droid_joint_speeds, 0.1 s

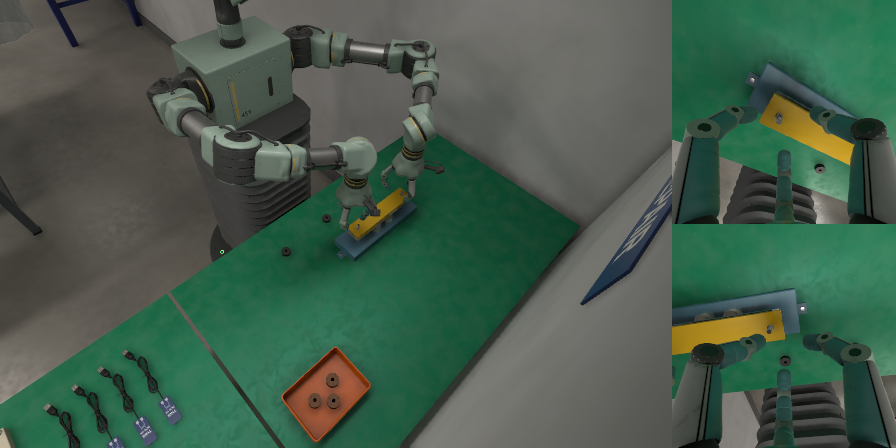R joints 104 9 -110 86 -100 88 -4, 513 5 946, 1 0 -100, -63 -78 0, 49, tips 0 -32 146, 28 16 146, -28 16 146. L joints 95 39 -99 95 -118 99 -5, 529 215 920, 0 -1 -100, 87 -49 0, 67, tips 0 41 147, 36 -21 147, -36 -20 146. Torso joints 348. Base. Camera 917 -490 1787, -40 43 -81, 69 73 4

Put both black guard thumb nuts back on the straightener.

[0.10, 0.28, -0.10, 0.43, 0.03, -0.13, -1.47, 0.66, 0.000, 0.017, 0.000, -0.014, -0.011, 0.000, 0.014, -0.006, 0.000, -0.01, -0.13, 0.21, 0.31, -0.14, 0.27, 1.54, 0.60, 0.000, -0.055, 0.000, -0.049, 0.030, 0.000, 0.051, 0.026, 0.005, 0.000, 0.000, 0.000, 0.00]
